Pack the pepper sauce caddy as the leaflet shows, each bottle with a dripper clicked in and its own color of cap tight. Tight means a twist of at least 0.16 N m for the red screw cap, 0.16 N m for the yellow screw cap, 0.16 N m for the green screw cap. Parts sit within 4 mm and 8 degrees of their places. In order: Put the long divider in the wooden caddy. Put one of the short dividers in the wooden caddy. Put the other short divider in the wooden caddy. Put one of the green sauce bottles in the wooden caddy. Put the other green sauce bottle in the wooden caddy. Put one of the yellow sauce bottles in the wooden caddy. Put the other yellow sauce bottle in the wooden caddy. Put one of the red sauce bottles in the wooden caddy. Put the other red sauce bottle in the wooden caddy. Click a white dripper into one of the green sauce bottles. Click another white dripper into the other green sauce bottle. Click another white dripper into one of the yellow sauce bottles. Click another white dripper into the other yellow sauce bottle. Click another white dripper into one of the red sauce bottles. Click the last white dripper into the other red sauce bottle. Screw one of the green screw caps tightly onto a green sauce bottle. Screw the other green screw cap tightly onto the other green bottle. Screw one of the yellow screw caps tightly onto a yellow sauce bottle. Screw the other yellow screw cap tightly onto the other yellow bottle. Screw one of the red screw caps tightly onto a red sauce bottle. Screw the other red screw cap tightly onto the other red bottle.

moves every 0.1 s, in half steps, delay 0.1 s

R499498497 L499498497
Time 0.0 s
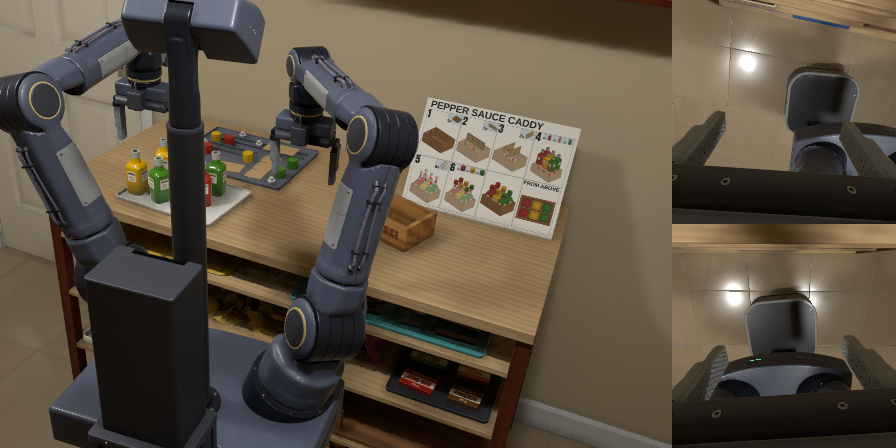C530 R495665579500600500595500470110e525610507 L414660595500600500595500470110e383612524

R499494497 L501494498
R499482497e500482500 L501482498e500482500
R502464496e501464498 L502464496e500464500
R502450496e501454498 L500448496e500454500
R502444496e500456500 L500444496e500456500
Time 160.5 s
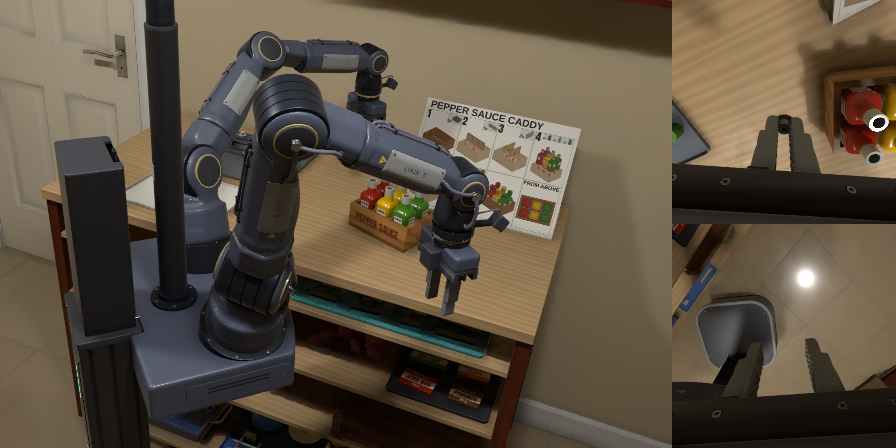C530 R557682500500600500543500410040e491591474 L533696696500600500558500419010e465628656

hold
L498500499500500500500
L496498498
B500500499
B497503492
B492507478
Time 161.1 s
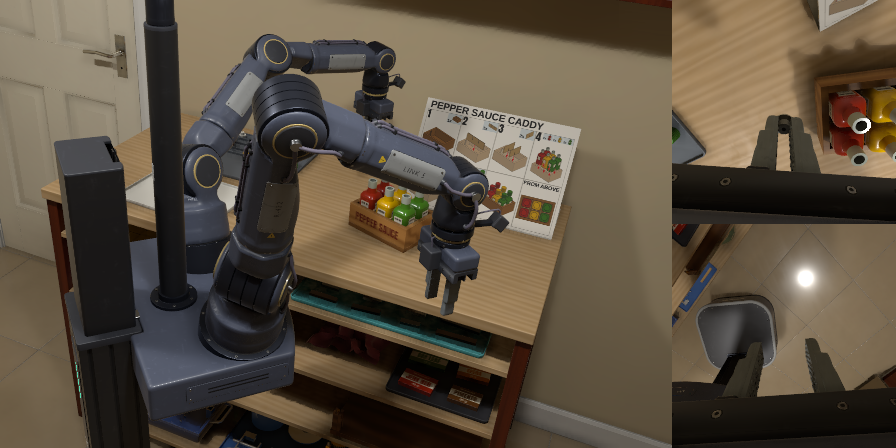C530 R557682500500600500542500409040e491591474 L537695695500600500557500418010e469629655

B486512462
B482517447
B478521438
B476524429
B475524427
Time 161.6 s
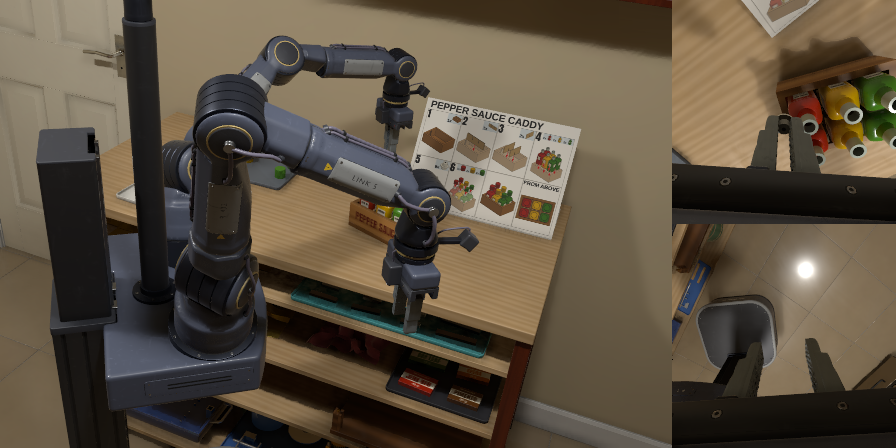C530 R538682485500600500527500404040e471591471 L551695681500600500543500410010e476629653

B475525425
B477522433
B480519442
B484515453
B489510468
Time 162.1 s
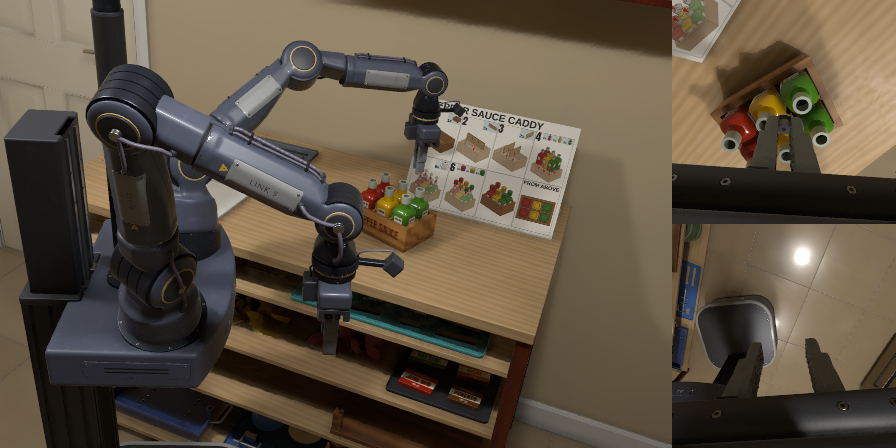C530 R508682470500600500503500400040e439591473 L566695657500600500520500402010e488629647

B494505483
hold
hold
hold
hold
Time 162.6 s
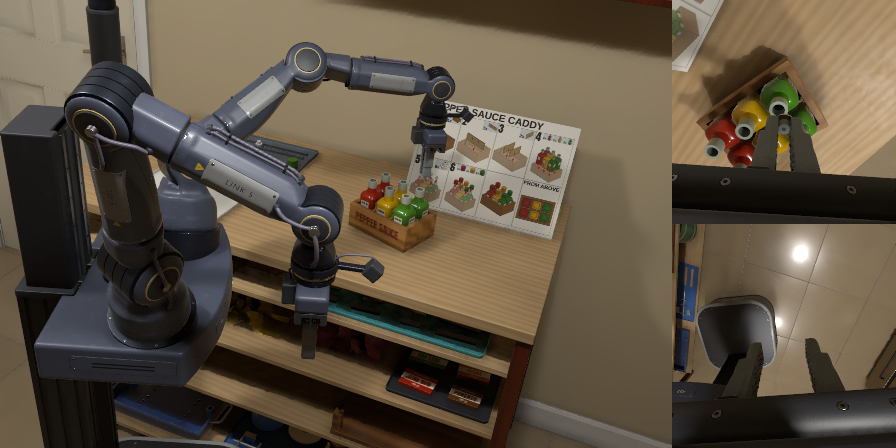C530 R502682468500600500499500400040e431591474 L569695652500600500516500401010e491629646

hold
hold
hold
L494498503
L492498507
L493498505
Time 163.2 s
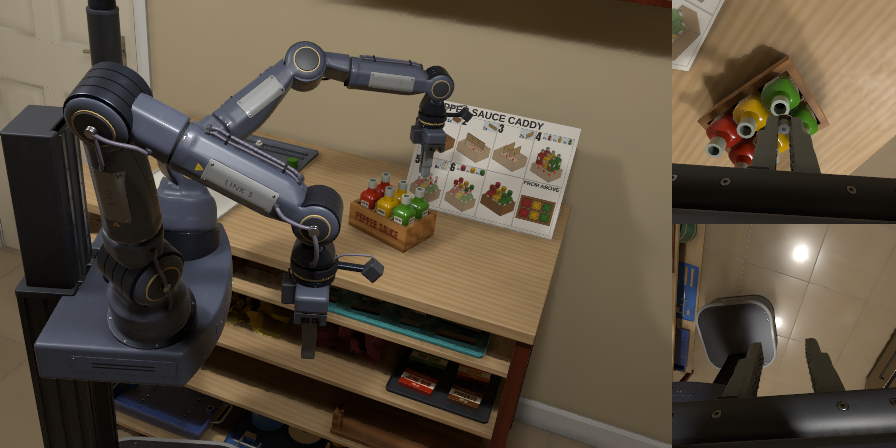C530 R502682468500600500499500400040e431591474 L568695653500600500516500401010e490629646

hold
hold
hold
L497520501
L497540501500498500500
L497546501
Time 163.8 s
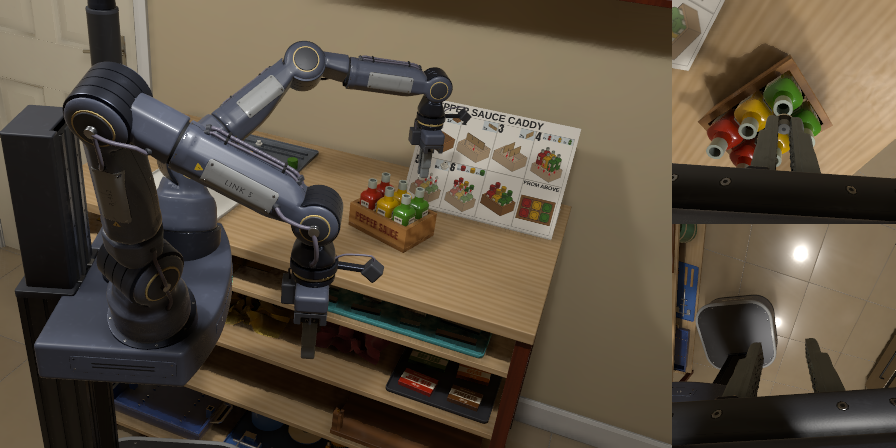C530 R502682468500600500499500400040e431591474 L568698654500600500516500401010e490629646

L498536499
L500528500
L497524501
L498522499
L498528499
